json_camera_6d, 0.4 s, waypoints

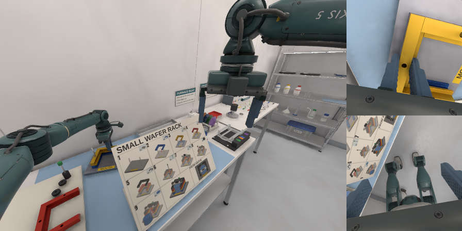R 136 11 307, 0 90 44, 98 9 -19, 110. L -375 189 685, 1 90 44, 25 42 -87, 17. Base. Camera 520, 0 -90 -44
{"right": {"position": [0.136, 0.011, 0.307], "rotation": [0.212, -0.426, 0.880, 0.977, 0.093, -0.191], "gripper": 0.110}, "left": {"position": [-0.375, 0.189, 0.685], "rotation": [0.969, -0.112, 0.218, 0.245, 0.423, -0.872], "gripper": 0.017}, "base": [0.000, 0.000, 0.000]}

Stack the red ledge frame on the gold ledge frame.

{"right": {"position": [0.136, 0.012, 0.306], "rotation": [0.212, -0.426, 0.879, 0.977, 0.093, -0.190], "gripper": 0.110}, "left": {"position": [-0.375, 0.189, 0.685], "rotation": [0.970, -0.111, 0.219, 0.245, 0.422, -0.873], "gripper": 0.038}, "base": [0.000, 0.000, 0.000]}
